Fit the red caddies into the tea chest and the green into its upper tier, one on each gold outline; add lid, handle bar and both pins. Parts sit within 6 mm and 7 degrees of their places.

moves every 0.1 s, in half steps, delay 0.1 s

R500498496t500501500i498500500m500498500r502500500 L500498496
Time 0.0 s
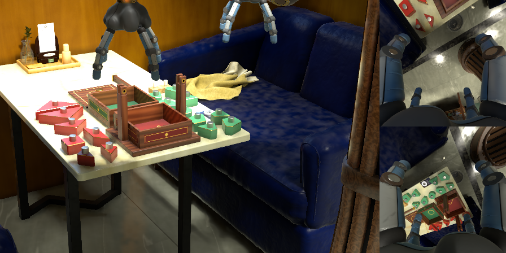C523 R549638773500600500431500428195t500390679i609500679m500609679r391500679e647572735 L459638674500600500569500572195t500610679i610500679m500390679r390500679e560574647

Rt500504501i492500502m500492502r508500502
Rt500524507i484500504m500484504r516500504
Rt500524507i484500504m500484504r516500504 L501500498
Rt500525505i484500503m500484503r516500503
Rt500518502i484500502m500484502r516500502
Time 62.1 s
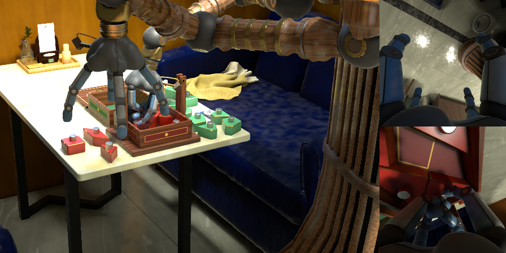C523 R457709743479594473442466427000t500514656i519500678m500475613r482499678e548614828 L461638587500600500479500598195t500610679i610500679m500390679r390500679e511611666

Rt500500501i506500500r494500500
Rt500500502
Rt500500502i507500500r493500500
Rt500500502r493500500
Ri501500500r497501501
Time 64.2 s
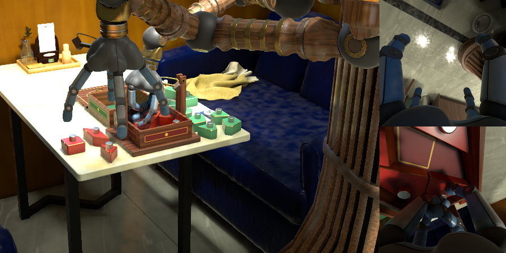C523 R457709743479594473442466427000t500511661i525500679m500475613r476500679e548614828 L461638587500600500479500598195t500610679i610500679m500390679r390500679e511611666

R501454498r499500500
R500430500
R496408512504502497500t500503497e496438504
R486394529505504494500e490420502 Le500502500
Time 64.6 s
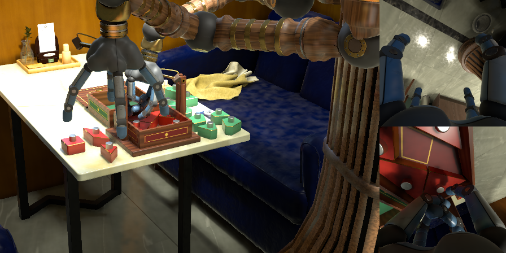C523 R457699744478594473442466427000t500512658i524500679m500475613r475500679e549609829 L461638587500600500479500598195t500610679i610500679m500390679r390500679e511611666

R465394556510512489500t500502498e477412493
R445404580516518486500e462416486
R432436578519522480500t500501499e428428469
R428476560521528475500t500501500
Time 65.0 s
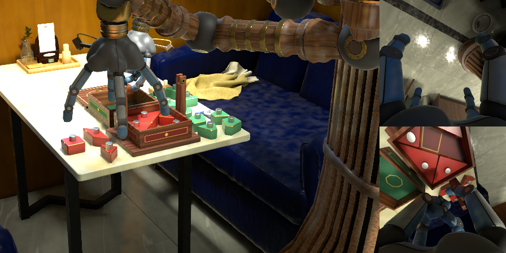C523 R450677756483597483433476430000t500513657i524499679m500475613r475500679e545590828 L461638586500600500479500598195t500610679i610500679m500390679r390500679e511611666

R429526525524528474500
R433566491522528473500t500501501
R442588456520528474500t500500501e358542416
R451594429519526476500t500500501e360550399
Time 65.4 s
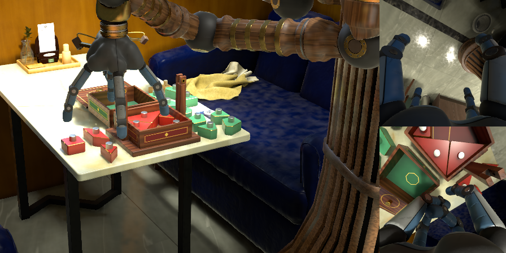C523 R433684762504600500416504446000t500513659i524499679m500475613r475500679e513588812 L461638586500600500479500598195t500610679i610500679m500390679r390500679e512610666

R460590409517522479500t500500501e373560392
R467582396514520480500t500501500e386564388
R479558416512514486500t500503496
R492532449505508494500t500503496
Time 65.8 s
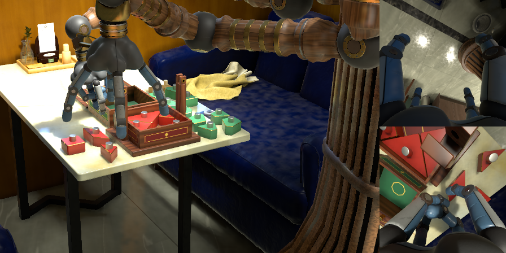C523 R424703742523597508411524462000t500510661i524499679m500475613r475501679e489599789 L461638586500600500479500598195t500610679i610500679m500390679r390500679e512611666

R499510479t500503496
R503500495500500500500t500503497
hold
Rt500502498
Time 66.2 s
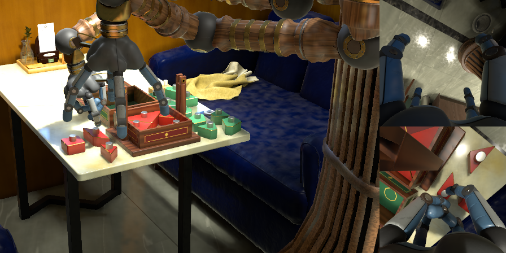C523 R424706739525596509410527464000t500513657i524499679m500475613r475500679e487601787 L461638587500600500479500598195t500610679i610500679m500390679r390500679e512611666

hold
R501502498t500501499
R501508498t500501500
R503520499501500503500
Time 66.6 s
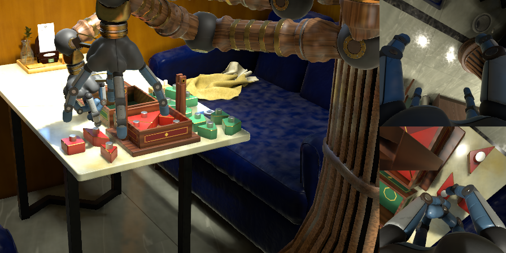C523 R423706738525596509411527464000t500513657i524499679m500475613r475500679e487601787 L461638586500600500479500598195t500610679i610500679m500390679r390500679e512611666

R503532499t500501501
R501528498t500500501
R501518498t500500501e495512491
Rt500500501e494502490
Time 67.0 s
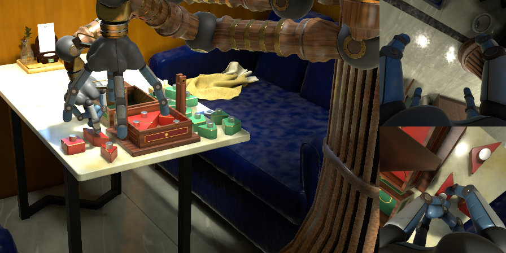C523 R423713738524597509410526464000t500512659i524499679m500475613r475500679e487605786 L461638587500600500479500598195t500610679i610500679m500390679r390500679e512611666

R504500497t500501500
Rt500503496
Rt500503496
Rt500503496i496501500r498499500
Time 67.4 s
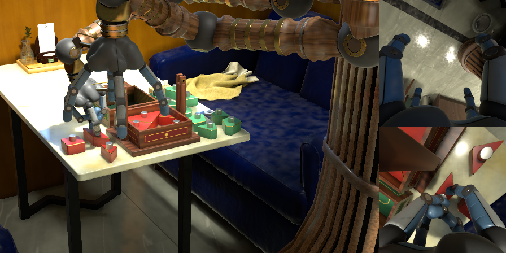C523 R423714738524597510410526464000t500512659i524499679m500475613r475500679e487605786 L461638587500600500479500598195t500610679i610500679m500390679r390500679e512610666

Rt500503497i490501497r507500500
Ri489501496r509500498
Rt500502498i489500495r510500497
Ri488500494r512500494
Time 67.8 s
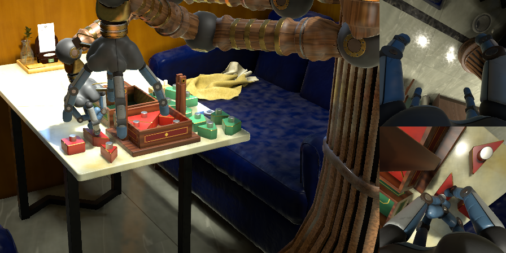C523 R423713738524597510410526464000t500513657i517500678m500475613r479500679e487605786 L461638587500600500479500598195t500610679i610500679m500390679r390500679e512610666

Rt500501500i488499494r513500494
hold
hold
Rt500501500r512500494
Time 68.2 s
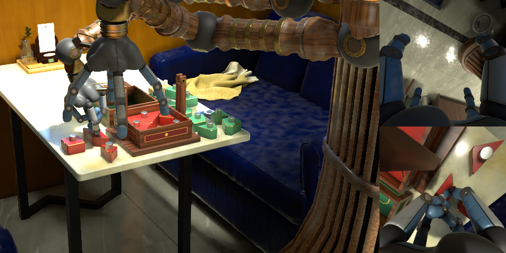C523 R423714738524597510410526464000t500513658i517500677m500475613r480500679e487605786 L461638587500600500479500598195t500610679i610500679m500390679r390500679e512610666

Rt500500501
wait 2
R501490498
R502478496500502500500
R507450490502506501500
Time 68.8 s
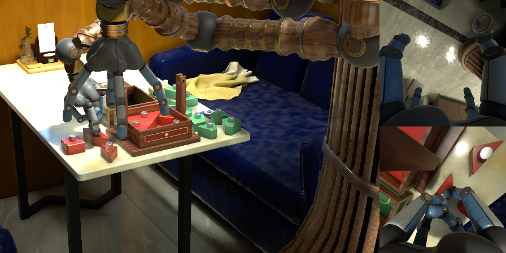C523 R423712738524597510410526464000t500511660i517500678m500475613r480500679e487604786 L461638587500600500479500598195t500610679i610500679m500390679r390500679e512610666

R513424478502512501500
R527400446500528500500e501450503 Le497500496
R545392418498544499500e502444501
R560398409500556500500e508448506
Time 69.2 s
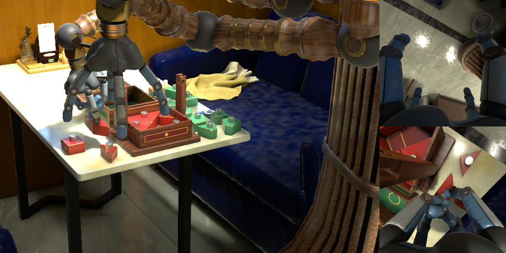C523 R426698732524597507406525476000t500511660i517500677m500475613r480500679e488596788 L461638587500600500479500598195t500610679i610500679m500390679r390500679e512610666

R570414417501566498500e513454511
R575444439499572497500e523468525
R579470463496572498500e536480540
R582488492496572498500e554486558
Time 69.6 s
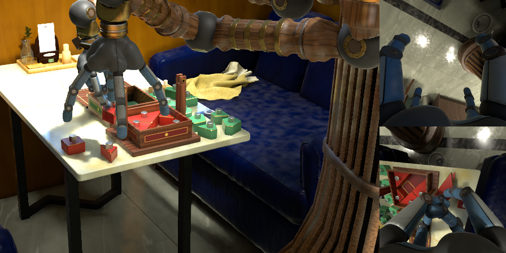C523 R440680714524597496406524522000t500512660i517500677m500475613r480500679e492584792 L461638586500600500479500598195t500610679i610500679m500390679r390500679e512610666

R583498517496572498500e569484568
R587508545496570498500e587486577
R589518569498570499500e606490584
R580538582498564499500e610504579
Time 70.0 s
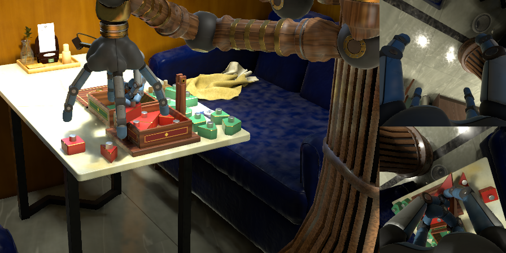C523 R459679717518597483431524568000t500512660i517500677m500475613r480500679e508578806 L461638587500600500479500598195t500610679i610500679m500390679r390500679e512611666

R569554581498552499500e601516566
R545546558499532497500e566518542
R523528529499516497500e532514520
R509512509
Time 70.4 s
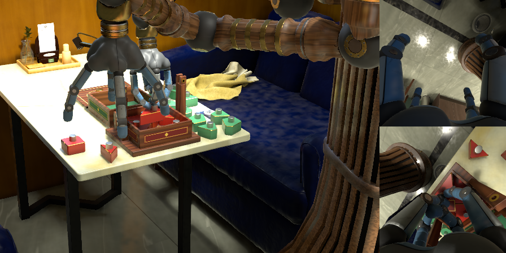C523 R473690733510597476464526590000t500511660i517500677m500475613r480500679e531580821 L461638587500600500479500598195t500610679i610500679m500390679r390500679e511610666

hold
R503496499
hold
hold
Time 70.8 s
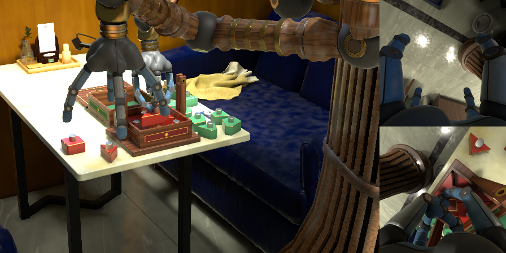C523 R474691734510597476465526590000t500511660i517500677m500475613r480500679e531580821 L461638586500600500479500598195t500610679i610500679m500390679r390500679e511610666

hold
R501502498
R499508497500502500500
R501522498
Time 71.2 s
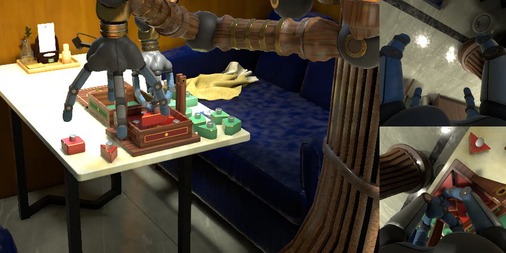C523 R474692734510597476465526590000t500512660i517500677m500475613r480500679e531581821 L461638587500600500479500598195t500610679i610500679m500390679r390500679e512611666

R503536499
R503544499
R503546499501500503500e485528495
R504542497
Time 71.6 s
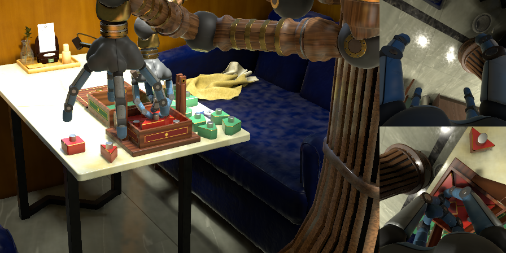C523 R474701734510597476466526590000t500511660i517500677m500475613r480500679e528587821 L461638587500600500479500598195t500610679i610500679m500390679r390500679e512611666

R504532497
R502522496
R503514499
R503506499
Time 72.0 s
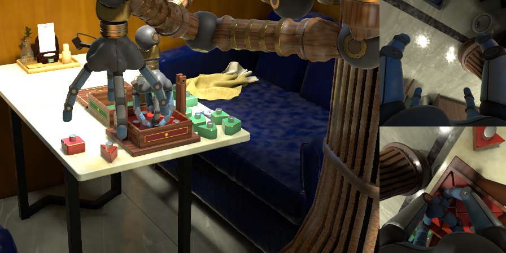C523 R474708734510597476465526590000t500511660i517500677m500475613r480500679e527591821 L461638587500600500479500598195t500610679i610500679m500390679r390500679e511611666

hold
hold
Rt500503496i506500500r496500500
Rt500503497r494500500
